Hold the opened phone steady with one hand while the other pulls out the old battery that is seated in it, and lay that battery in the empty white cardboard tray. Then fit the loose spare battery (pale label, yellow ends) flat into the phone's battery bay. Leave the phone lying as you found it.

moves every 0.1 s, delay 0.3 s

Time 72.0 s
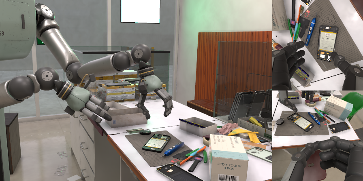C511 R478565465582557509526478406000t500500645i523511608m500511608r477511608e348563464 L522568493531593481413536533061t500540645i523461647m500462647r477461646e433541551

L494477502492499488500
L495482502493500491500
L498490502496500495500
L499497501499500498500
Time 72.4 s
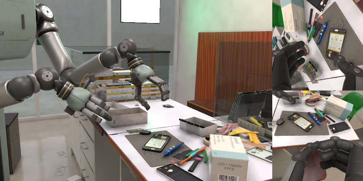C511 R478565465582557509526478406000t500500645i523511608m500511608r477511608e348563464 L520556494550581469423558527061t500540645i523461647m500462647r477461646e425549556

hold
hold
hold
hold
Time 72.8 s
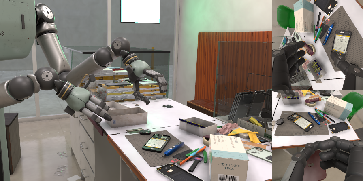C511 R478565465582557509526478406000t500500645i523511608m500511608r477511608e348563464 L519551495557574464429566523061t500540645i523461647m500462647r477461646e421551558

L499500500
hold
hold
L499499500
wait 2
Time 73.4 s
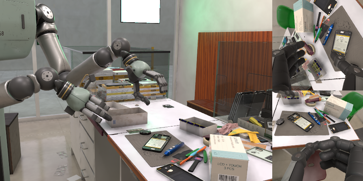C511 R478565465582557509526478406000t500500645i523511608m500511608r477511608e348563464 L519552495557574465429566523061t500540645i523461647m500462647r477461646e420552558

hold
hold
hold
hold
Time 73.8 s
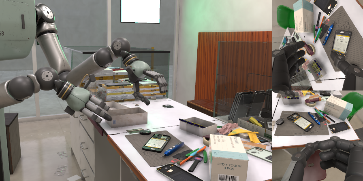C511 R478565465582557509526478406000t500500645i523511608m500511608r477511608e348563464 L519552494557574465429566523061t500540645i523461647m500462647r477461646e421551558

hold
hold
hold
hold
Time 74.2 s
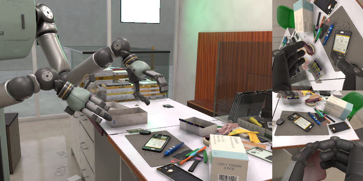C511 R478565465582557509526478406000t500500645i523511608m500511608r477511608e348563464 L519552494557574465429566523061t500540645i523461647m500462647r477461646e421551558

done
